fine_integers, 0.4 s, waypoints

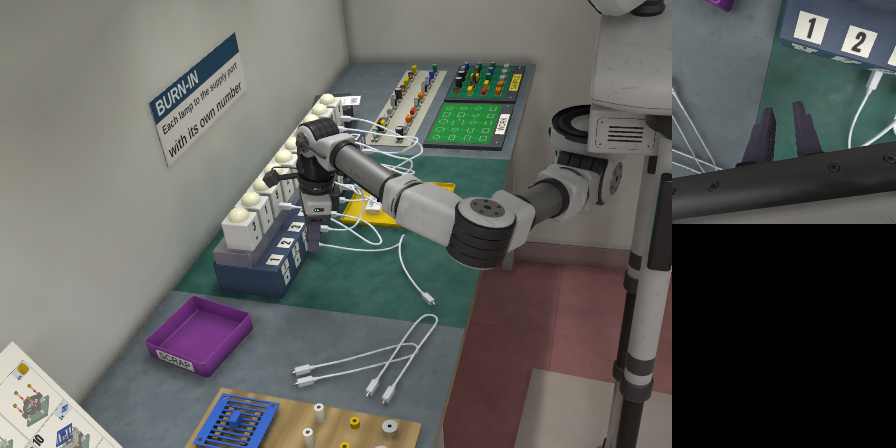R 733 185 136, 17 9 -98, 48 -88 0, 20. Base. Camera 209 1192 926, 35 -75 -56, -93 -34 -13
73280,18454,13641,-29838,-7612,-2949,1978,0,0,0

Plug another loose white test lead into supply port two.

64232,29706,10055,-26902,-13691,-3056,1978,-7,4,2
